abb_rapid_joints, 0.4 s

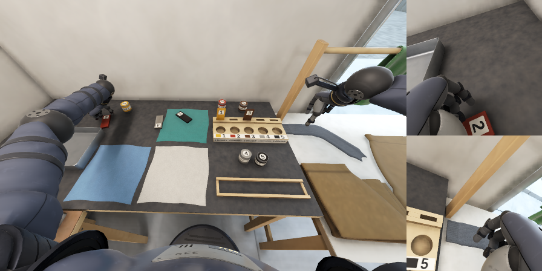R joints 122 67 -122 108 -113 66 -113, 560 -370 1033, 0 1 -100, 94 -35 0, 38, tips 15 10 124, 15 83 126, 6 44 74, -10 40 66, -22 39 60. L joints 80 40 -95 32 55 -76 120, 654 607 888, 27 11 -96, 39 -92 1, 41, tips 16 -8 125, 15 -85 125, 6 -43 74, -10 -40 66, -21 -39 60. Torso joints 685. Base. Head 5 50. Camera 127 7 1392, 64 6 -77, 9 -100 0
T_ROB_R: MoveAbsJ [122.0,66.9,-121.6,108.3,-112.6,66.4,-113.4], vmax, fine, tool0;
T_ROB_R: g_MoveTo 38.3;
T_ROB_R: Set_thumb [15.4,10.2,124.4];
T_ROB_R: Set_index [14.8,83.4,125.6];
T_ROB_R: Set_middle [6.4,43.6,74.2];
T_ROB_R: Set_ring [-10.0,39.9,66.1];
T_ROB_R: Set_little [-21.6,39.0,59.5];
T_ROB_L: MoveAbsJ [80.0,40.1,-95.5,32.5,55.0,-76.0,120.4], vmax, fine, tool0;
T_ROB_L: g_MoveTo 40.9;
T_ROB_L: Set_thumb [15.6,-8.4,124.5];
T_ROB_L: Set_index [15.1,-85.1,125.2];
T_ROB_L: Set_middle [6.1,-43.4,74.0];
T_ROB_L: Set_ring [-10.0,-40.3,66.1];
T_ROB_L: Set_little [-21.1,-38.7,59.8];
Set_torso [685.2];
Set_base [0.0,0.0,0.0];
Set_head [4.9,49.9];

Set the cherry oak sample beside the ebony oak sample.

T_ROB_R: g_MoveTo 38.2;
T_ROB_R: Set_thumb [15.4,10.4,124.4];
T_ROB_R: Set_middle [6.4,43.6,74.3];
T_ROB_R: Set_ring [-10.0,39.8,66.2];
T_ROB_R: Set_little [-21.6,39.1,59.6];
T_ROB_L: MoveAbsJ [78.5,38.8,-95.1,30.0,54.9,-74.4,120.2], vmax, fine, tool0;
T_ROB_L: g_MoveTo 40.7;
T_ROB_L: Set_thumb [15.5,-8.4,124.6];
T_ROB_L: Set_index [15.1,-84.8,125.1];
T_ROB_L: Set_middle [6.1,-43.3,74.1];
T_ROB_L: Set_ring [-10.0,-40.4,66.1];
T_ROB_L: Set_little [-20.8,-38.6,59.9];
Set_head [5.0,49.9];
